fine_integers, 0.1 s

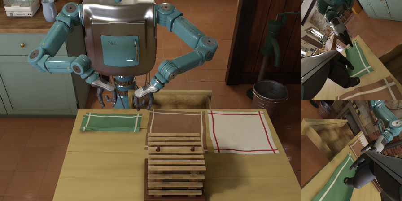R 516 -34 873, 25 -1 -97, 1 100 -1, 16, tips 15 25 124, 15 69 125, 6 43 74. L 542 129 874, 9 -1 -100, -17 98 -3, 17, tips 15 -24 124, 15 -69 125, 6 -43 74. Base. Camera 1622 161 1779, -78 0 -62, 0 100 0
51560,-3398,87264,95,28848,-114,1619,1502,2520,12409,1507,6947,12518,613,4330,7441,54246,12944,87364,-2649,30426,-305,1680,1517,-2434,12400,1542,-6913,12536,629,-4315,7405,0,0,0

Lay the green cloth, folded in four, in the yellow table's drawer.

51579,-3201,86896,99,28843,-105,1657,1517,2575,12408,1495,6932,12514,572,4331,7387,55652,8478,87632,-1387,30893,-263,1669,1531,-2435,12402,1479,-6897,12485,619,-4334,7382,-6,0,1
